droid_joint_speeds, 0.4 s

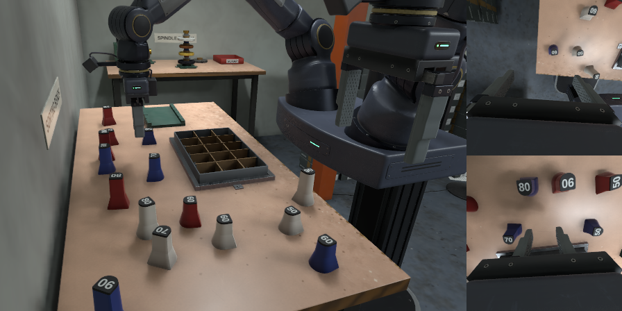R joints -15 56 1 71 -23 61 31, 572 -71 88, -1 0 -100, -5 -100 0, 43. L joints -1 1 -25 107 -20 65 -17, 341 400 229, 0 0 -100, 0 -100 0, 110. Torso joints 436. Base. Camera 643 700 364, -34 -85 -41, -93 35 5

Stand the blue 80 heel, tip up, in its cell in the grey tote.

[0.00, 0.55, 0.02, -1.11, 0.06, 0.53, -0.20, 0.61, 0.00, 0.00, 0.00, 0.00, 0.00, 0.00, 0.00, 0.00, 0.000, 0.000, 0.000, 0.000]
